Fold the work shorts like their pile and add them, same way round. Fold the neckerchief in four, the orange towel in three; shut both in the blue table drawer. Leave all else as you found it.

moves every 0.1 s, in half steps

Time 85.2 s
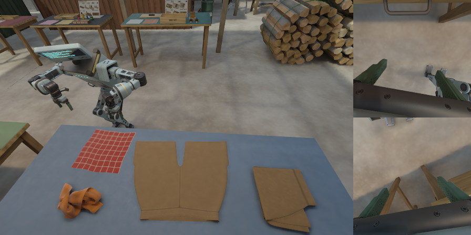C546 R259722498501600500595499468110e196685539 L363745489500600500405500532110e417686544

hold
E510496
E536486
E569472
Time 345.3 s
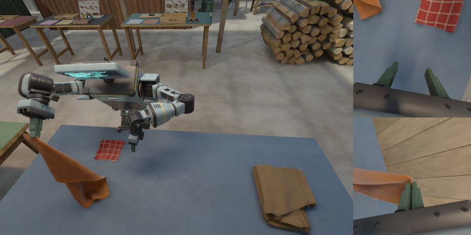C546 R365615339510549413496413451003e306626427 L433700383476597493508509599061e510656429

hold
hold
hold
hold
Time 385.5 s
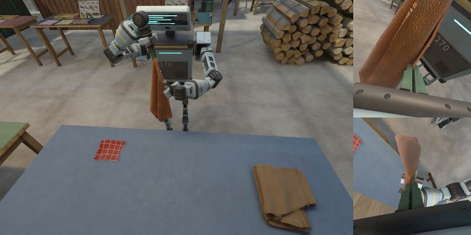C546 R464612481525595481555502584003e395612503 L477664480452534581575468558003e557655488

hold
hold
hold
hold
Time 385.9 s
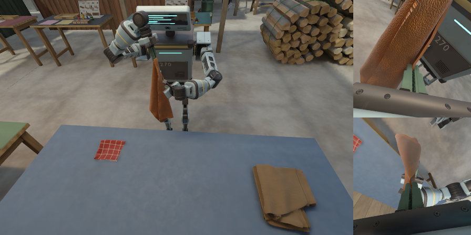C546 R464612481525595481555502584003e395612503 L477664480452534581575468558003e557655488

hold
hold
hold
hold
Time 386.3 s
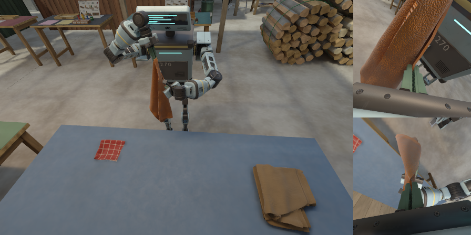C546 R464612481525595481555502584003e395612503 L477664480452534581575468558003e557655488

hold
hold
hold
hold
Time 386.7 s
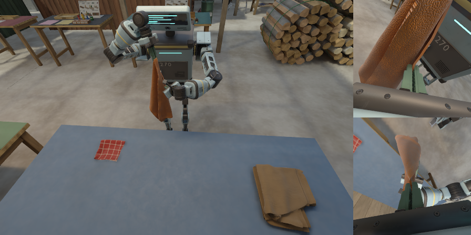C546 R464612481525595481555502584003e395612503 L477664480452534581575468558003e557655488

hold
hold
hold
hold
hold
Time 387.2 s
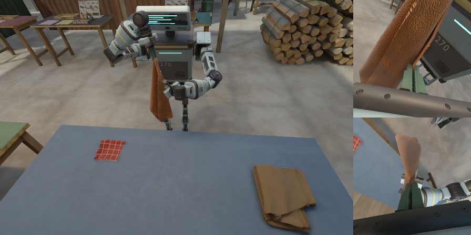C546 R464612481525595481555502584003e395612503 L477664480452534581575468558003e557655488

hold
hold
hold
hold
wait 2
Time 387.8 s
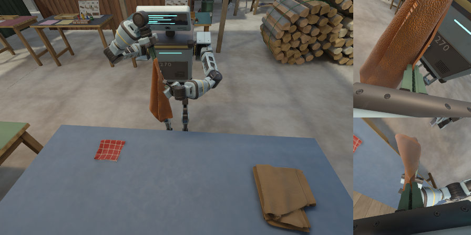C546 R464612481525595481555502584003e395612503 L477664480452534581575468558003e557655488

hold
hold
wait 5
R500500500502506500500 L502500500498500500500
R498502498506516499500e495490505 L506500499496498499500
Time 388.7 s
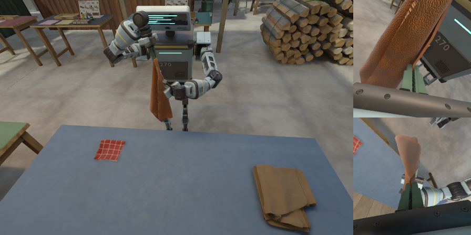C546 R464612481525595481556502583003e395612503 L477664480452535581575468558003e558655488

R497506496508524497500e484480513 L508498497495496497500
R497506496508530497500e478474517 L510496497495496495500
R496506499510532497500e480476517 L510496497495496495500
R495508497511532494500e482476517 L512496496495496495500
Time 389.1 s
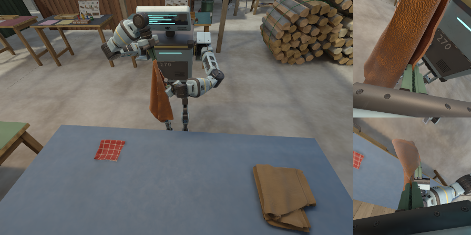C546 R463614480523596483574494567003e392608506 L479663479451540578571468562003e560653488

R495506497509534495500e482474517 L514496496493496493500
R493510497510534497500e485476518 L514498496493494491500e510494499
R493508497510532497500e487474518 L514498496493494491500e522486499
R491506497510534497500e487472520 L516494496491494491500
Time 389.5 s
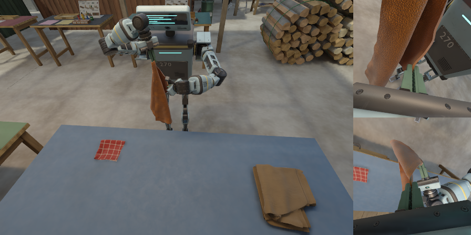C546 R462615479522596484587488548003e388602510 L482662478451546574568467566003e564650488

R491508497510534497500e491476518 L516494496491494491500
R494506499510532497500e492484513 L513492494491492491500
R491510497510534497500 L514498496491492491500
R491508497508534497500 L515492494491492491500
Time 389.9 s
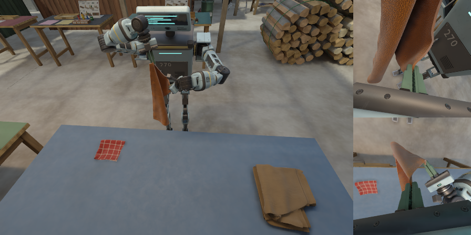C546 R461617479521597486596483524003e386599513 L485661477451554568562467571003e569646488

R491512497510534499500 L515494494490492489500
R493510497510534499500 L516494496490494489500
R493510497508534497500 L516494496490492489500
R491510497508532497500 L516492496488492490500
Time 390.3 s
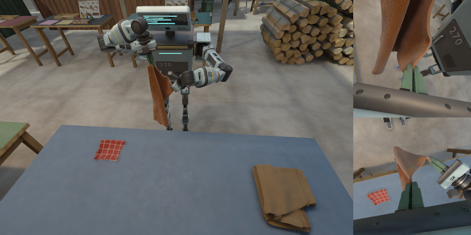C546 R459620478519597488598480494003e385599513 L489659476452564560554468577003e572643489

R491510497510532499500e495494507 L516492496488492490500
R491512497510534499500 L516492496490492489500
R491512497508534499500 L515492494490492489500
R491512497508534499500 L515490494488492490500
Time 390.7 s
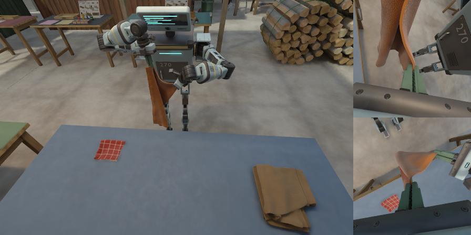C546 R457622478518598490594480471003e384598514 L492658475454571553548470582003e576639489

R494512499508534499500 L514490496488492488500
R494514499508534499500 L514492496488492488500
R491514497508534499500 L515490494488490488500
R491514497508534499500 L515490494488490488500e513472508
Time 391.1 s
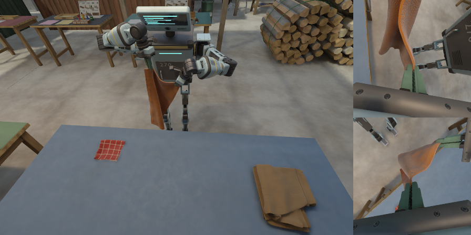C546 R455626477516598492581482444003e383599514 L495655474458580543539473588003e578634490

R493514497506534499500 L516488496488492488500e511470506
R493514497506534499500 L514488496486492488500
R491518497508534501500 L514490496488490488500
R493514497508534501500 L513484494486490488500
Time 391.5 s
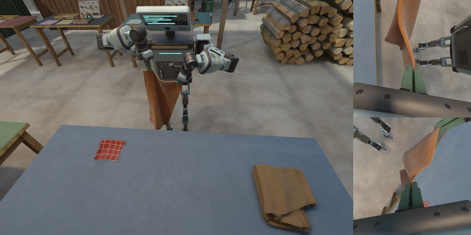C546 R454629476515599494566485426003e382599515 L498653473463587534532478592003e580628491

R493516497506534499500 L515486494488490488500
R495518497506534499500e497496505 L514486496488490488500
R496518499506534501500 L512486496486492488500
R496518499506534501500 L513484494486492486500
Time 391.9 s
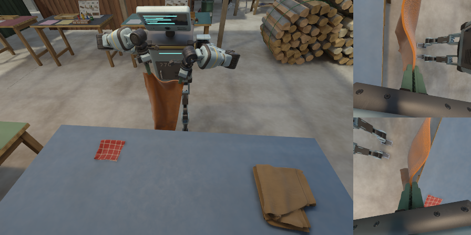C546 R453633476513599495542490410003e382598515 L501650472471593522523485596003e581623493

R495518497506534501500 L513484494486490486500
R495520497506534501500 L510484497486490488500
R498520498506534499500 L510482497486490488500
R498520498506534499500 L510482497488490486500
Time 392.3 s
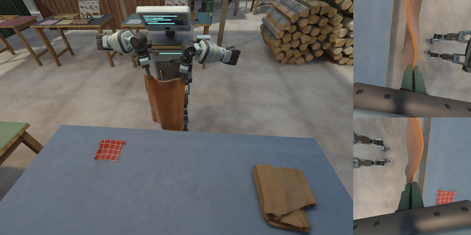C546 R452637475512599497520495402003e382599515 L503647472478597512516491598003e581618494

R497522496506534501500 L509480495486490486500
R497522496506532501500e504496499 L509482495486490486500
R500516498504526501500 L508486497488492490500
R500510500502518502500 L504488499493494493500
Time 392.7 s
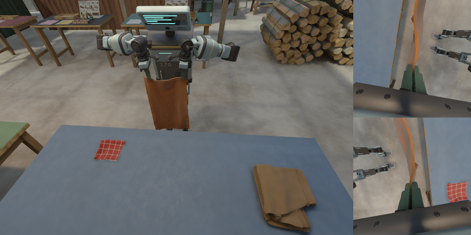C546 R452641475511599499495499400003e382599515 L505643471488599502508499600003e579612494

R500506500502510502500 L502494500495496497500
hold
hold
hold
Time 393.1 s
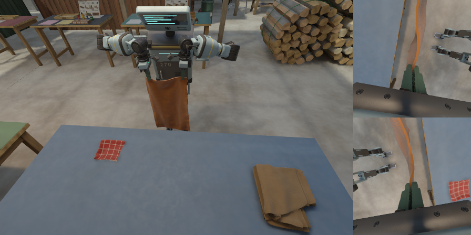C546 R452642474510600500493500400003e382599515 L505642471489599500507501600003e579612494

R500500500
hold
hold
hold
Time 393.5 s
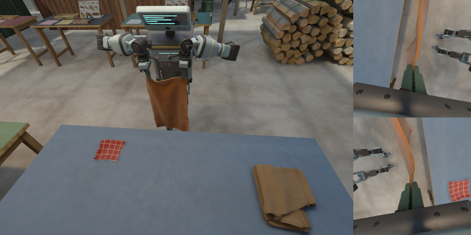C546 R452642474510600499493500400003e382599515 L505642471489599500507501600003e579612494

hold
hold
hold
hold
